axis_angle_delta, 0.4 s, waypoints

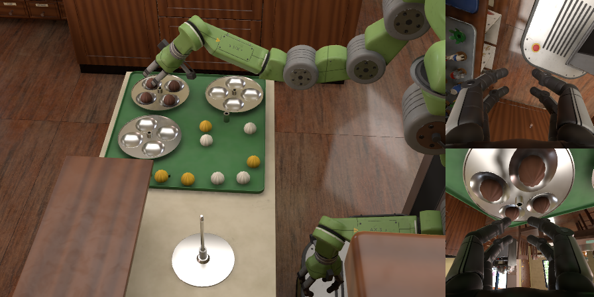R 754 -285 903, 56 -25 -79, 42 91 0, 26, tips 18 -21 147, 18 21 146, -18 21 146, -18 -21 147. L 213 187 560, 0 0 -100, -94 -34 0, 39, tips 18 27 147, 18 -27 147, -18 -27 147, -18 27 147. Base. Camera 397 997 1889, 8 -70 -71, -99 -12 1

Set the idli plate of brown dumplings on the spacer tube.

right position: 0.0 0.0 -3.7; rotation: -0.64 -0.07 0.76 0.4; gripper: 2.6; thumb: 0.1 0.0 0.0; index: 0.0 0.0 0.0; middle: 0.0 0.0 0.0; ring: 0.0 0.0 0.0
left position: 0.0 0.0 0.0; rotation: -0.96 0.27 -0.01 0.1; gripper: 3.9; thumb: 0.0 0.0 0.0; index: 0.0 -0.1 0.0; middle: 0.0 -0.1 0.0; ring: 0.0 0.0 0.0
base: 0.0 0.0 0.0
